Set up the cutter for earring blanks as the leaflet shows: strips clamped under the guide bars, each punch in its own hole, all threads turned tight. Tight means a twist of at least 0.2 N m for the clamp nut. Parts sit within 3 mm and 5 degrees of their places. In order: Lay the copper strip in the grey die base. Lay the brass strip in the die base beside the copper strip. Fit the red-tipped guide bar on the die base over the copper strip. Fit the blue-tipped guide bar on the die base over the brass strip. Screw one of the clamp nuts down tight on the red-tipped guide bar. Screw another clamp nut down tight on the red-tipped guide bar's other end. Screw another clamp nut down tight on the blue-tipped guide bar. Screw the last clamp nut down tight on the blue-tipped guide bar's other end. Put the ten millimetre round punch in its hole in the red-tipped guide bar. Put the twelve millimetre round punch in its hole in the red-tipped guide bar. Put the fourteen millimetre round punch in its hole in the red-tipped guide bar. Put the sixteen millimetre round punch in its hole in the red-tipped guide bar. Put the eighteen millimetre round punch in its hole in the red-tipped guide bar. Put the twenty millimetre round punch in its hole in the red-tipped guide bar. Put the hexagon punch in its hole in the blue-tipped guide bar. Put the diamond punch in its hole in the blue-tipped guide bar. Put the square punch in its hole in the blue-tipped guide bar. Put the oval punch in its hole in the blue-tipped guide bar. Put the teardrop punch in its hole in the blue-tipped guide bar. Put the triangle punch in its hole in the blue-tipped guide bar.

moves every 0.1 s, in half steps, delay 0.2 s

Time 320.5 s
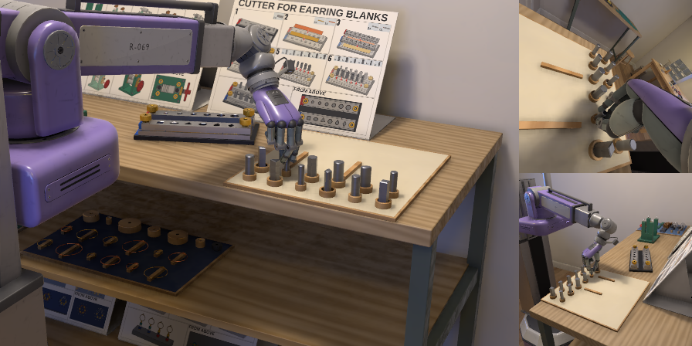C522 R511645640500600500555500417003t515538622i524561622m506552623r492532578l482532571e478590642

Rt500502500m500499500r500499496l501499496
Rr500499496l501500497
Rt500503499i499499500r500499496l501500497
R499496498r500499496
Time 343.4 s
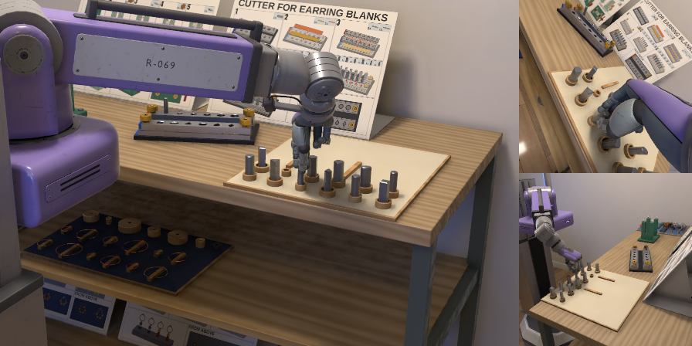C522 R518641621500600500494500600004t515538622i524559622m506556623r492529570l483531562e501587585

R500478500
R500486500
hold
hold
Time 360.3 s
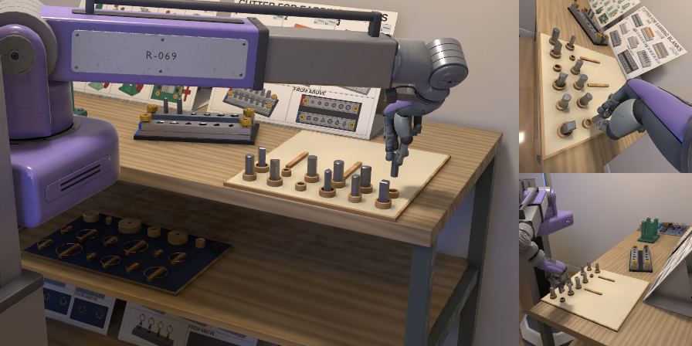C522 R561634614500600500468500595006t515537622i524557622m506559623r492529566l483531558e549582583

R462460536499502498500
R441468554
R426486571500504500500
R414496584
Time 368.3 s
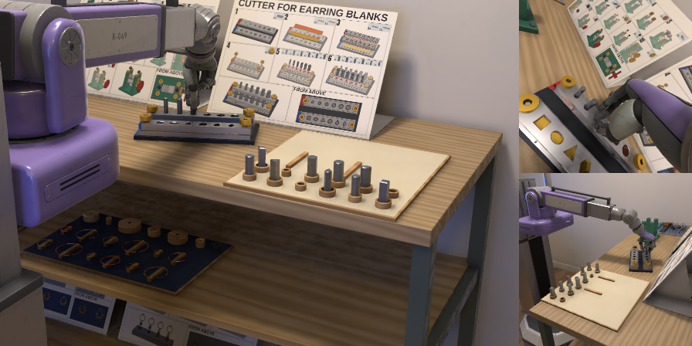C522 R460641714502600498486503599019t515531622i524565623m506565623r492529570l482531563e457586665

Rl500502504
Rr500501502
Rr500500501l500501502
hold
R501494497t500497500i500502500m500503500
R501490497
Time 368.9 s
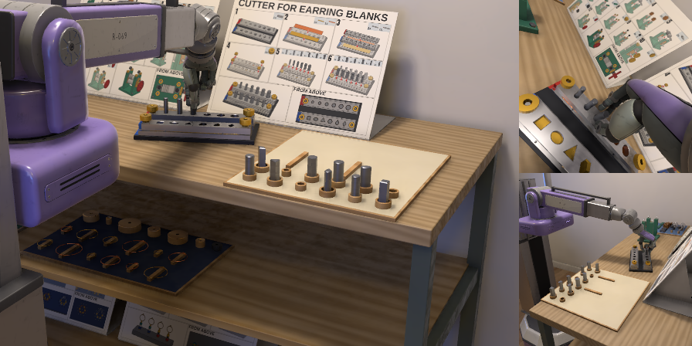C522 R460641714502600498486503599019t515530622i524565623m506565623r491532578l482532569e457586665

R501482497
R501474497
R504460494
R508452488
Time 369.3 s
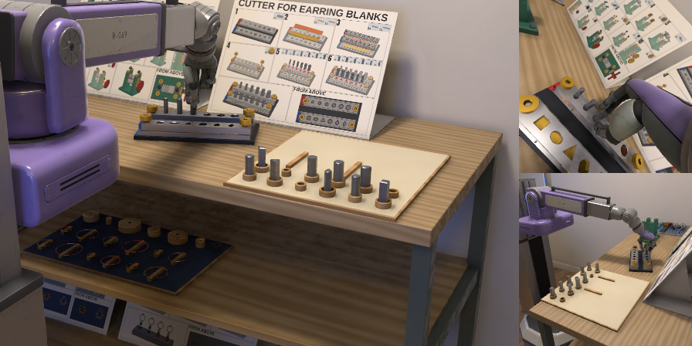C522 R460639714502600498486503599024t515528622i524567623m506568623r491531578l482532570e457585665

R523460470
R538478449
R559490424
R575496405501502502500
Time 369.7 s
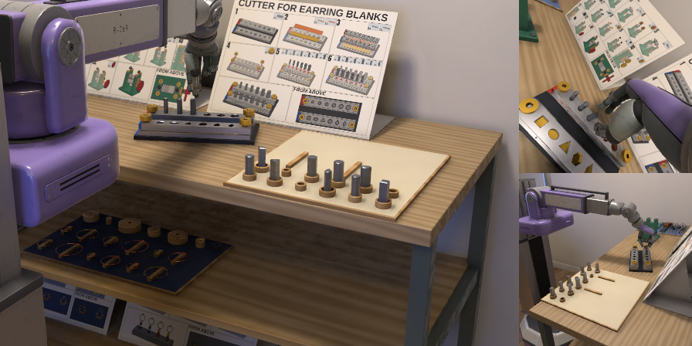C522 R462631712502600498486502599025t515527622i524567623m506568623r491531578l482532570e459578662

R589502390
R593504384500504500500
R593504384
R592506382500502500500
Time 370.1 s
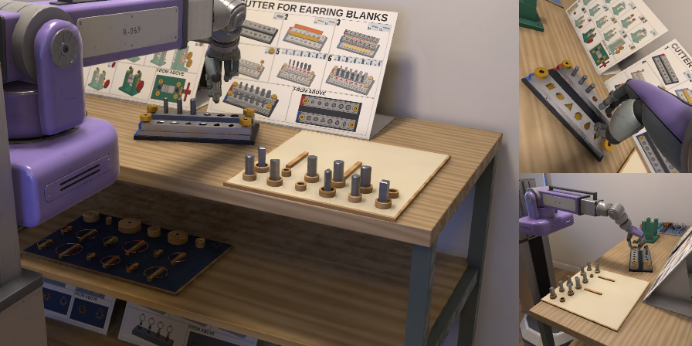C522 R476630694501600499487502599025t515527622i524567623m506568623r491531578l482532570e470578646

R594508381500502500500
R593508384
R594508381498502501500
R593508384498504501500
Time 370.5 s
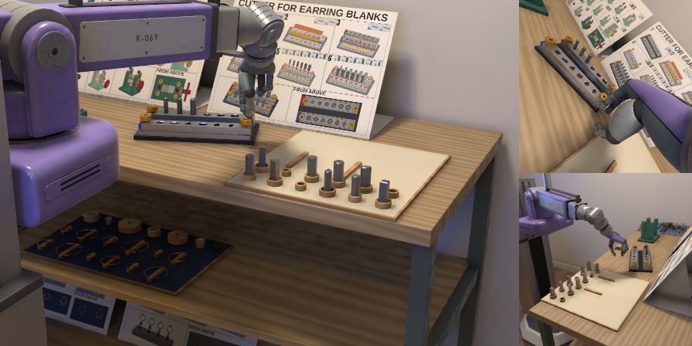C522 R494632671500600500489500599025t515527622i524567623m506568623r491531578l482532570e483579625

R593508384
R595508383
R596508380497502499500
R595510383500504500500
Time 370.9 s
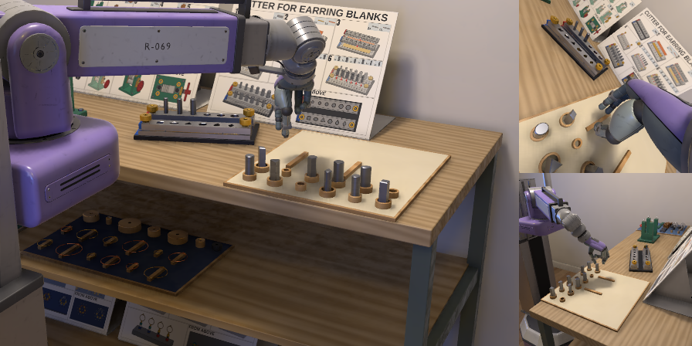C522 R513633647500600500491500600025t515527622i524567623m506568623r491531578l482532570e498580606

R592510386
R586508393
R570506414497502499500
R552506435
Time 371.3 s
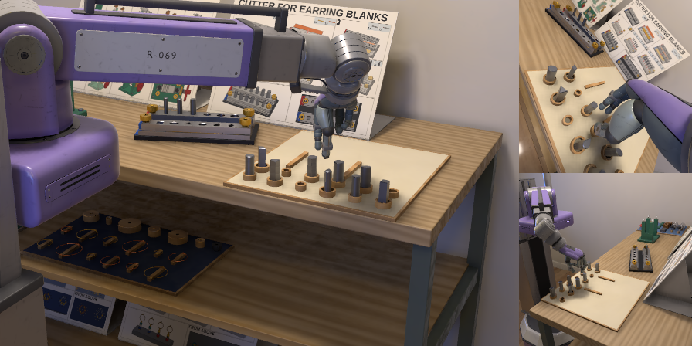C522 R531635624500600501493499600025t515527622i524567623m506568623r491531578l482532570e514582587

R532504460
R516502479
R506500493
hold
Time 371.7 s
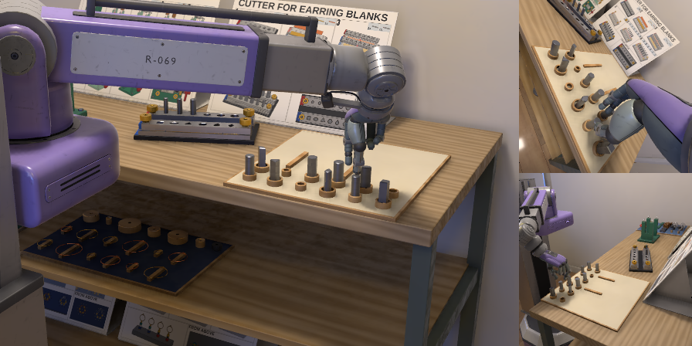C522 R543636609500600501494499600025t515527622i524567623m506568623r491531578l482532570e524583576

hold
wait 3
R499500503
hold
hold
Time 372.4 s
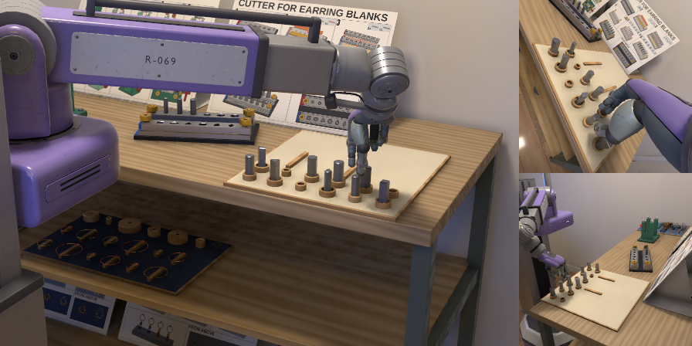C522 R544637609500600500494500600025t515527622i524567623m506568623r491531578l482532570e525583576

hold
R497506499
R495514498
R495522498
R497526499
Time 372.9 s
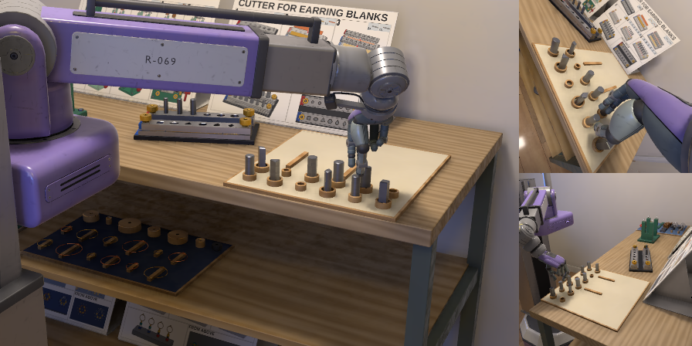C522 R543637609500600500494500600025t515527622i524567623m506568623r491531578l482532570e525584576

R498526501
R498524501
R498516501
R500508500
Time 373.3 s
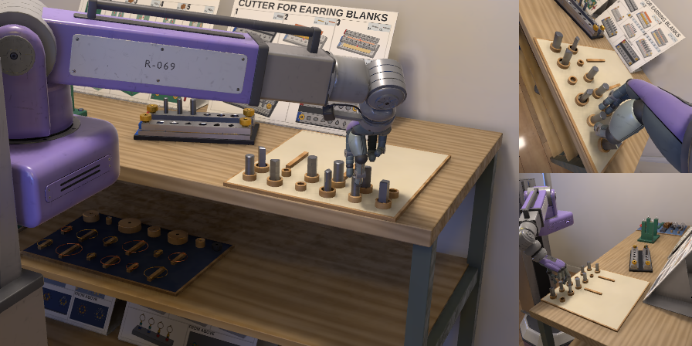C522 R543642609500600500494500600025t515527622i524567623m506568623r491531578l482532570e524588576

R500504500
hold
hold
hold
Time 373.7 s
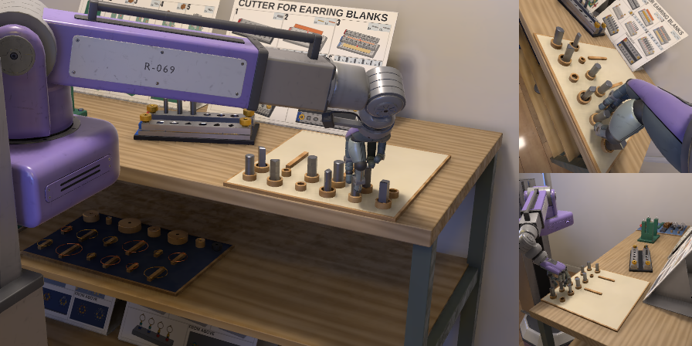C522 R543645609500600500494500600025t515527622i524567623m506568623r491531578l482532570e524590576

Rt500506500i500496500m500496500
Rt500507500i500494500m500494500
Rt500507499i500494499m500494499
Rt500506500i500495499m500494500
Rt500504500m500495500
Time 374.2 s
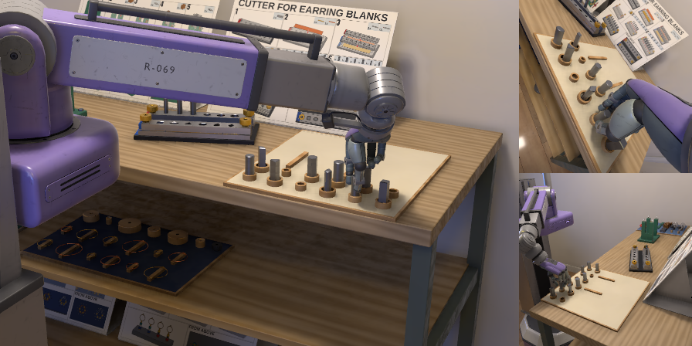C522 R543645609500600500494500600015t515533622i524563623m506564623r491531578l482532570e524590576

Rt500499500m500499500
Rt500503499i499503501m500498499
Rt501508497i499501500m500496498r500499497l501500499
Rt501510497i499499500m500495498r500499496l501499496
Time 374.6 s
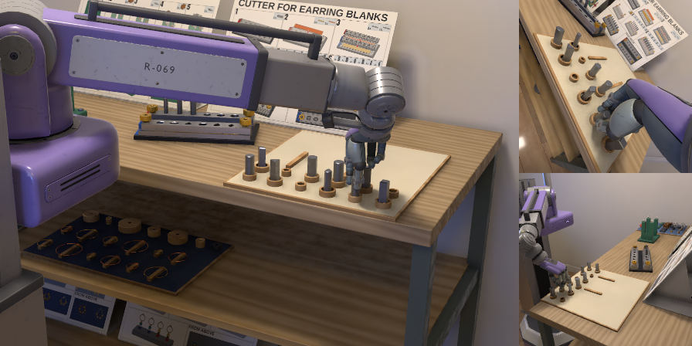C522 R543645609500600500494500600011t515534623i524560622m506561623r491531578l482532570e524590576

Rt500507497r500499496
Rt500505498r500499496l501499496
Rr500499496l501499496
Ri500499500r500499496l501500497
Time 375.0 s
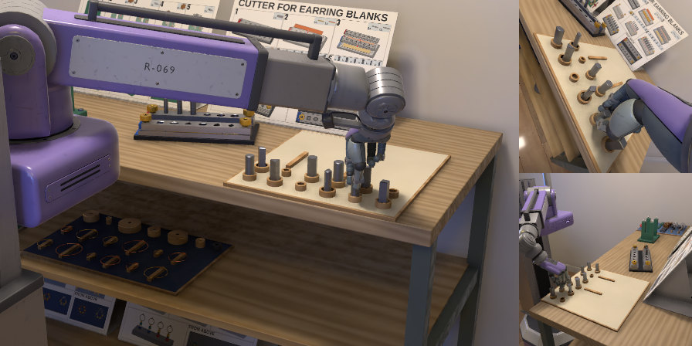C522 R543645609500600500494500600009t516537622i523562623m507561623r492530575l482531566e524590576

R499496498r500499496
R499490498
R500486500
R498480501
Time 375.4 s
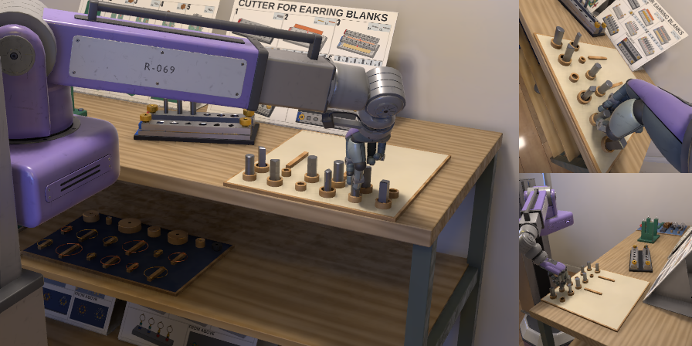C522 R543645609500600500494500600009t516536622i524561623m507560623r492529571l483531562e524590576

R498474501
R497468499
R500466500501502502500t499506498r500500497l501500500
R500468500t499507498i500498500m499495498l501500499
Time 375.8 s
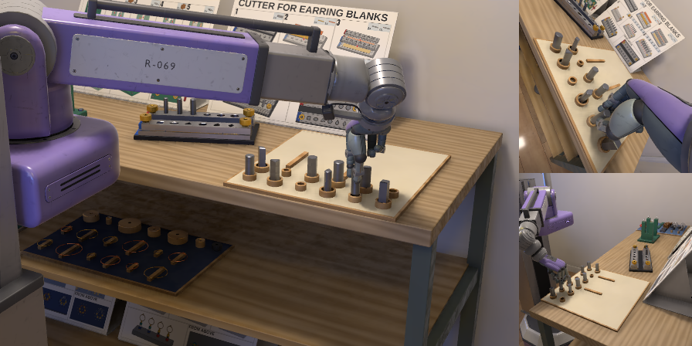C522 R543641609500600500494500600009t516536622i524561623m507560623r492529570l483531562e524587576

R500476500500500500500r500500497
R499486498r500500497l500500499
R500492500m500494498r500500497
Rr500500497l501500499
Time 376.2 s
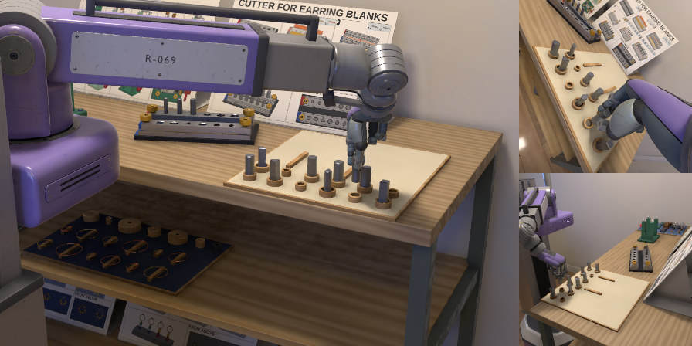C522 R543635609500600500494500600009t515537622i524561623m506560623r492529569l483531561e524582576

hold
hold
R496490501
R492478507
